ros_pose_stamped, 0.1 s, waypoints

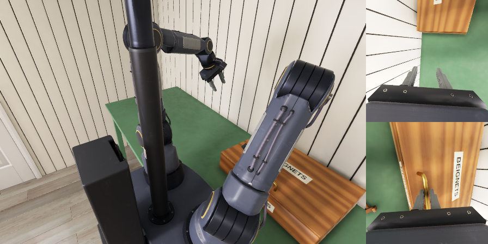R 426 -83 144, 50 -1 -87, 87 -3 50, 14. L 466 299 415, 50 -1 -87, -87 2 -50, 49. Base. Camera -181 -370 794, 46 70 -55, 84 -55 -1
right_pose: {position: {x: 0.4256, y: -0.0830, z: 0.1437}, orientation: {x: 0.693, y: 0.673, z: 0.180, w: 0.184}}
right_gripper: {position: 0.0137}
left_pose: {position: {x: 0.4657, y: 0.2985, z: 0.4148}, orientation: {x: -0.674, y: 0.692, z: -0.184, w: 0.182}}
left_gripper: {position: 0.0490}
base: {forward: 0.0000, left: 0.0000, turn_left: 0.000}

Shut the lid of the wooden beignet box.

right_pose: {position: {x: 0.4277, y: -0.0828, z: 0.1444}, orientation: {x: 0.693, y: 0.674, z: 0.179, w: 0.182}}
right_gripper: {position: 0.0202}
left_pose: {position: {x: 0.4663, y: 0.2983, z: 0.4147}, orientation: {x: -0.674, y: 0.692, z: -0.184, w: 0.182}}
base: {forward: -0.0001, left: -0.0003, turn_left: 0.000}
